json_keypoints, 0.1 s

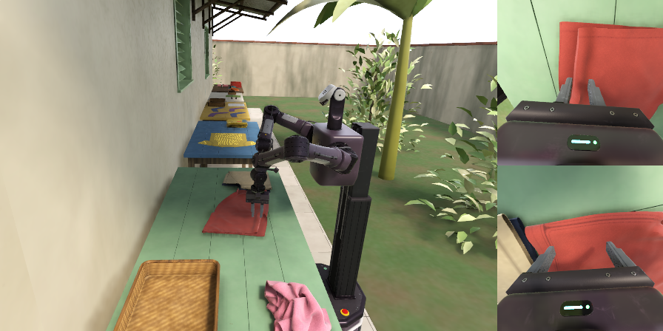R 399 -121 862, 0 0 -100, 13 99 0, 100. L 438 136 861, -1 0 -100, 98 -18 -1, 30. Base. Camera 591 1486 1625, -7 -93 -35, -100 6 3
{"right": {"points": [399.1, -120.9, 981.8, 391.3, -180.0, 861.6, 407.3, -61.2, 861.9]}, "left": {"points": [438.8, 135.8, 981.4, 462.7, 131.7, 861.3, 413.6, 140.8, 861.6]}, "base": [0.0, 0.0, 0.000]}

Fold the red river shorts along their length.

{"right": {"points": [399.1, -121.1, 979.2, 391.2, -180.2, 859.0, 407.3, -61.4, 859.3]}, "left": {"points": [438.2, 135.9, 979.3, 462.1, 131.8, 859.1, 413.0, 140.9, 859.5]}}
